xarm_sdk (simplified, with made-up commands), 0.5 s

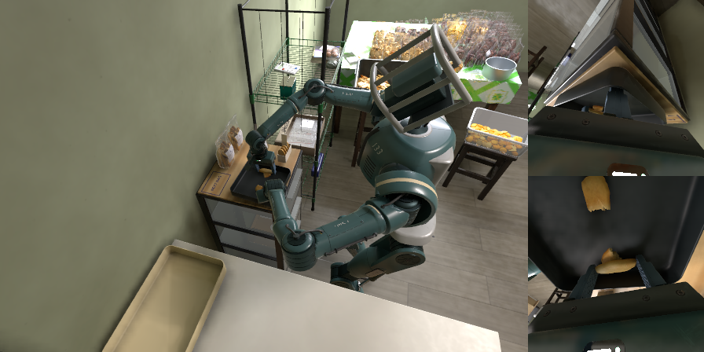R 536 -74 910, -9 -16 -98, 99 -8 -8, 69. L 483 71 908, 25 -43 -87, 86 51 0, 0. Base. Camera 237 780 1874, 23 -63 -74, -96 -26 -8
right.set_servo_cartesian([535.7, -74.1, 910.2, -175.6, 9.4, 86.0])
right.set_gripper_position(533)
left.set_servo_cartesian([482.8, 70.7, 908.2, -179.9, 30.0, 120.6])
left.set_gripper_position(0)
base.move(0.0, 0.0, 0.0)

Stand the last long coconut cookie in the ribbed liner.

right.set_servo_cartesian([537.8, -62.6, 909.4, -175.6, 9.5, 86.0])
right.set_gripper_position(517)
left.set_servo_cartesian([482.6, 72.1, 903.3, -179.7, 29.5, 120.9])
left.set_gripper_position(3)
